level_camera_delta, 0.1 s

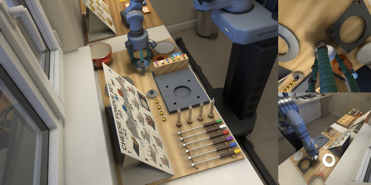R -90 821 961, 0 100 0, -16 0 99, 79. Base. Camera 1662, -10 73 68, 99 13 0

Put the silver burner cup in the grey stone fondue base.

R500500500500500500490
